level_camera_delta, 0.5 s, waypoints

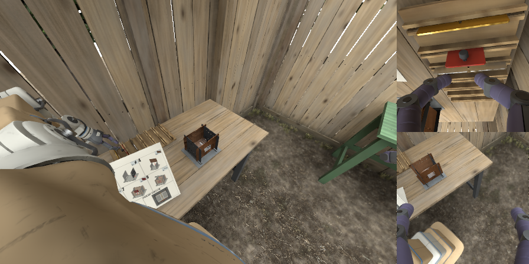R 343 158 102, -9 73 68, 100 8 5, 126, tips 0 -74 146, 0 74 147. L -466 594 471, 41 88 24, -56 4 83, 30, tips 0 24 146, 0 -23 147. Base. Head 36 46. Camera 712, 0 72 69, 100 0 0

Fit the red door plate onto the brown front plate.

R500500500 L492523497504487499501t500500500i500499500 B500500500
